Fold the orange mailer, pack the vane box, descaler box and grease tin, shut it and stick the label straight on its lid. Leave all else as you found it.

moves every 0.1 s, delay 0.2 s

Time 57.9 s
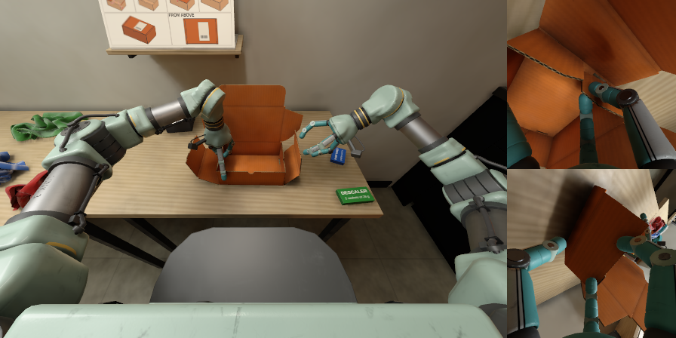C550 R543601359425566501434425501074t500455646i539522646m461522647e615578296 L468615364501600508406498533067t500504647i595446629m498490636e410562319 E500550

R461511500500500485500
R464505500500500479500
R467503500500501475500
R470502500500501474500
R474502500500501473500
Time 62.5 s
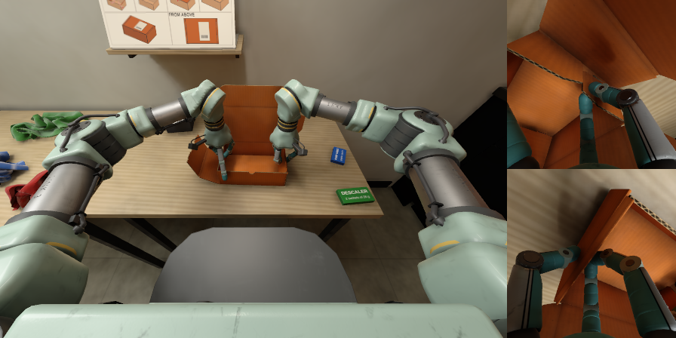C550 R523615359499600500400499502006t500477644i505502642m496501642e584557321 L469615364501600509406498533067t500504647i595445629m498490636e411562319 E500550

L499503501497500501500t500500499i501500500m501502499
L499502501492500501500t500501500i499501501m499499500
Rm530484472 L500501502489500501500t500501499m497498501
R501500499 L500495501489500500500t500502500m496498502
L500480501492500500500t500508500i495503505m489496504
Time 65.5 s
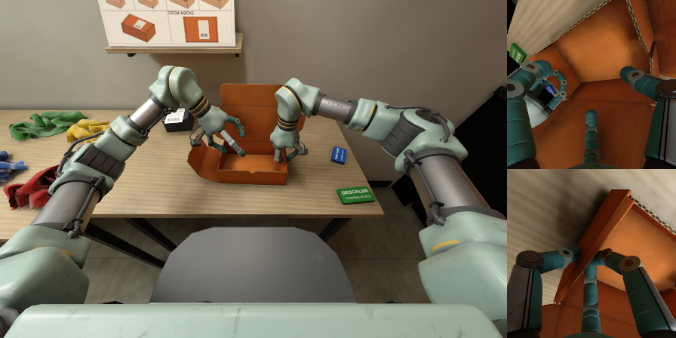C550 R524614359499600500400499502006t500477643i505501642m496500642e584557321 L482597359553585499415553502089t500549646i553469647m459476647e405575314 E500550

Li494503500
L501498499i494503500
Li495503500
Lt500494500i495503500m505503500
Lt500480501i485508500m512507501
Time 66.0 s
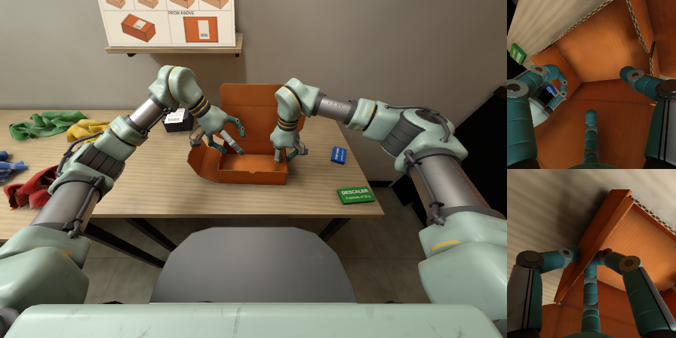C550 R524614359499600500400499502006t500477643i505501642m496500642e584557321 L482597359553585499415553502082t500549646i544474647m459476647e405574314 E500550

Lt500480501i487508501m512507501
Lt500480500i487507501m512507501
Lt500488499i487508500m513508499
Li487508499m512507499
Li490506499
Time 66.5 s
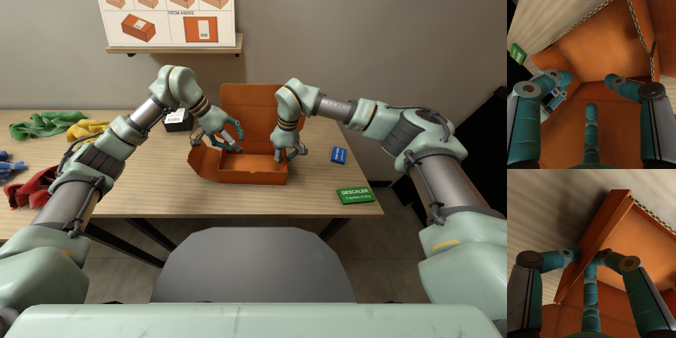C550 R524615359499600500400499502006t500477643i505501642m496500642e584557321 L482597359553585499415553502042t500524647i528484648m474485648e405574314 E500550

hold
hold
hold
L513507498500500497500
L525515498500500494500
L537523497499500492500
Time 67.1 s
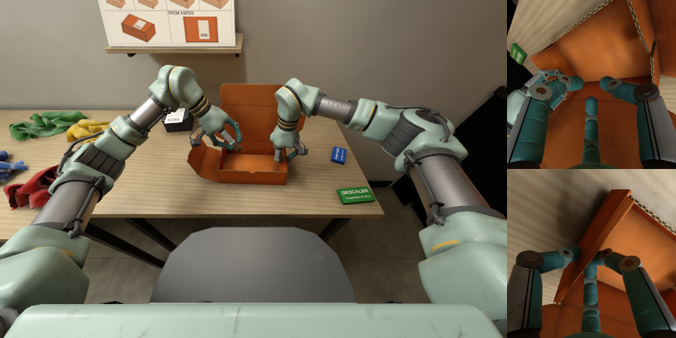C550 R524615359499600500400499502006t500477643i505501642m496500642e584557321 L483597359553585499415553502026t500521646i518490647m482490647e405575314 E500550

L541525498499500491500
L543526498500500490500
L543527498500500490500
L543527498500500490500
L542526498500500491500
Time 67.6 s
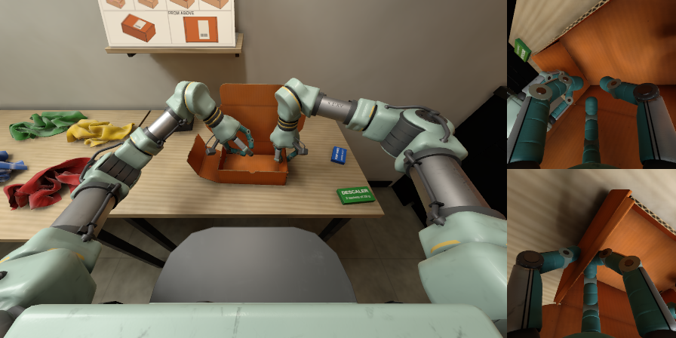C550 R524615359499600500400499502005t500477643i505501643m496500642e584557321 L496606359562579498421562502026t500521646i518490647m482490647e414586313 E500550

L540523497500500493500
L536520497
L533517498
L531516498
L524515498
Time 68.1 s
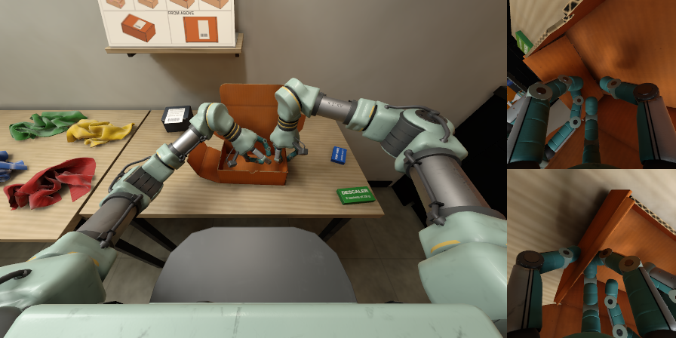C550 R524615359499600500400499502005t500477643i505501643m496500642e584557321 L512615358569572498428569502026t500521646i518490647m482490647e425595312 E500550

L517514498
Ri468484470 L512513498m500498500
L509513499
Li499498500
Rm531485471 L507511499m501498500
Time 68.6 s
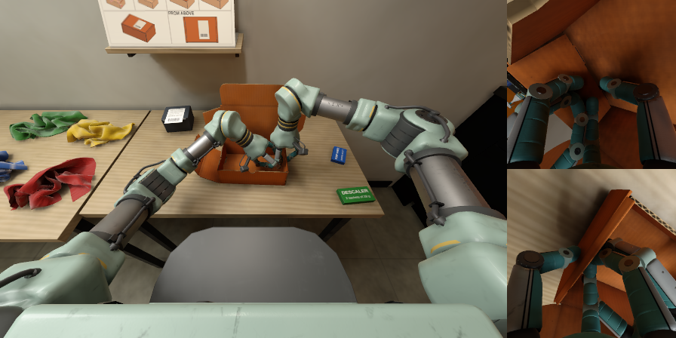C550 R524615359500600500400500502005t500477643i505500643m496500642e584557321 L519620359569573497427569501026t500521646i519490647m481490647e431596313 E500550

Ri469485470 Lm501499500
hold
hold
Li500499500
Rt500523488i470486473m529487474 Lt500504500i504496500m496497500
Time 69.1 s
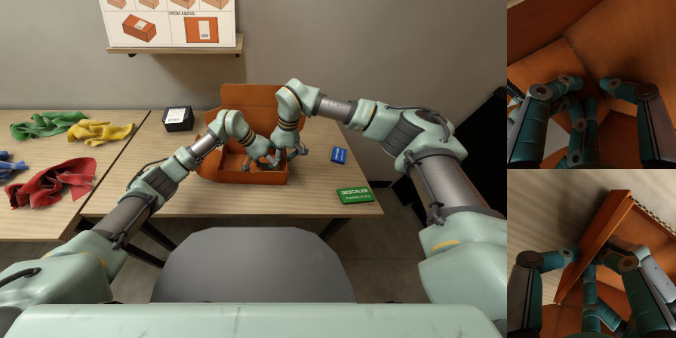C550 R524615359500600500400500502005t500477643i505500643m496499642e584557322 L520621359567574495425567500026t500521646i518490647m482489646e432595314 E500550

R501498499t500518492i476490480m523490482 L505507499t500505500i506495500m494496500
R503497499t500512496i482493488m517493489 Lt500505500i507495500m493495500
R504495499t500507498i486496492m513496493 L504506499t500506501i507495500m493495501
R505493499t500505499i489497494m510497495 L504505499i506495501
R504484499t500502499i492498496m507499497 Lt500506502m495496502
R503474500t500502500i493499498m506499498 Lt500507502m495496502
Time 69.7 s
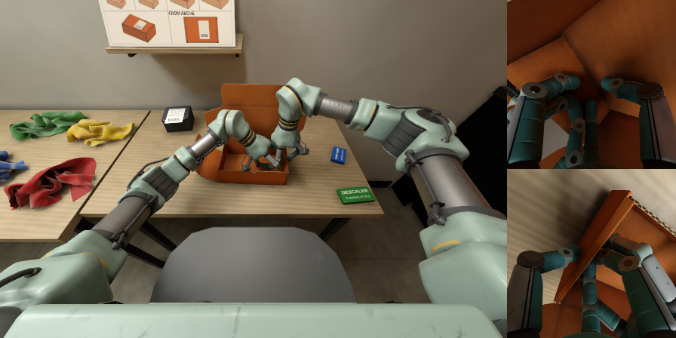C550 R525614359500600500400500502007t500476645i505500644m495500644e585556321 L520621359566575496425567500034t500523645i523488645m478487645e432595314 E500550

R501466500t500500501i495500498m505500499 Lt500501500i499499500m501500500
R500465499t500499501i496500499m503501500 Lt500496499i493503498m507504498
R500473499 Lt500491497i487506496m513507495
Rt500504501i511509501m489509501 Lt500490496i486506495m514507494
Rm489509501 Lt500506502i505495503m494495503
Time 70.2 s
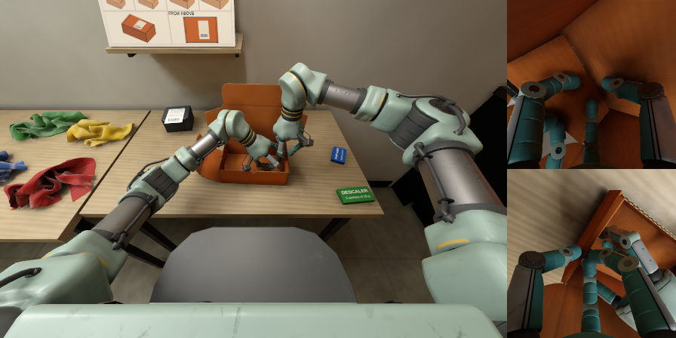C550 R525604359500600500400500502009t500476646i506501646m494501645e585549321 L520621359567574496425567500024t500520644i518491643m483491644e432595314 E500550

Ri510507501 Lt500510504i512492506m489493505
Li516490507
L500499499500500500500i513491505m491494503
Lt500504501i511491504m493495503
Lt500505501i510491504m494495503
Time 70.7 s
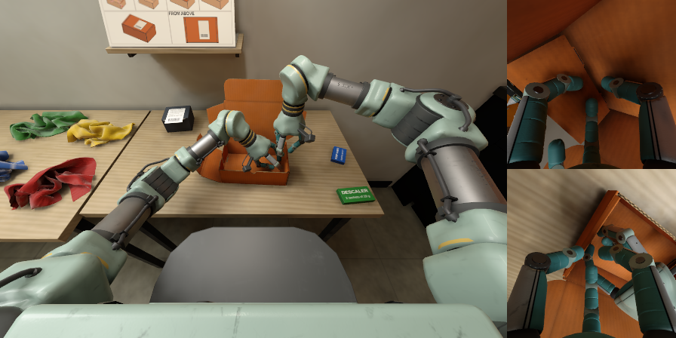C550 R525602359500600500400500502023t500480646i517510646m483510646e585548321 L520621359566575497425566499031t500523646i521489645m479488645e432595314 E500550

Lt500506501m500500501
Lt500506502m502501499
Lt500507502i502497500
L500503499502500498500i500498500m502501499
R500499498 L500507499503500496500i499499500
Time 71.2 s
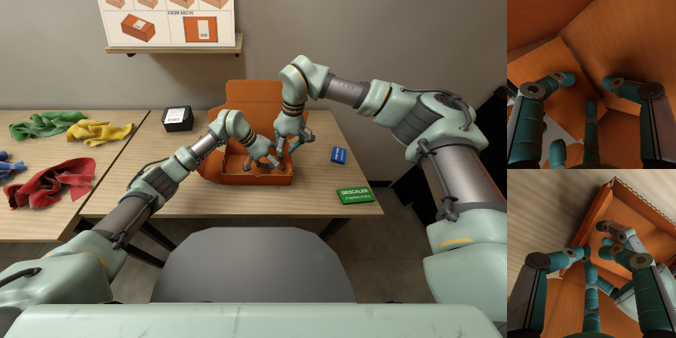C550 R525602358500600500400500502024t500480647i517510646m483510646e585548321 L520621358566575496425567500040t500524646i528484648m476486647e432595314 E500550

L500508499504499495500t500507503i498499500
Lt500508503i498501500
Lt500510504i498501500
R501500500 Lt500512504i497502499
Lt500513504
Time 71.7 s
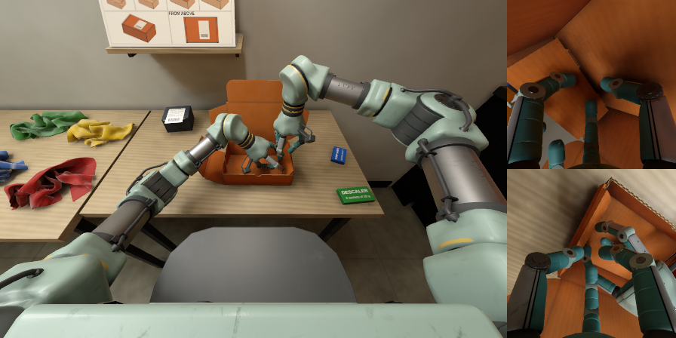C550 R525602358500600500400500502024t500480647i517510646m483510646e585548321 L521622359570572499428570502037t500522645i526484648m477486647e431598312 E500550

Lt500514505i497502499
Lt500515505i498501499
Lt500516505i498501499
Lt500517505
R502499499
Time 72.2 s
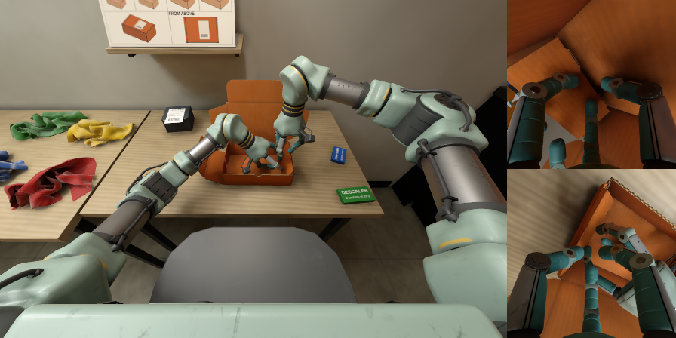C550 R526602359500600500400500502024t500480647i517510646m483510646e585548321 L521621359570572499428570502034t500522645i523487646m477487647e431598312 E500550

Lt500518504i501500500
Lt500519504
hold
Lt500520505
R500499500 Lt500520505
Lt500521505
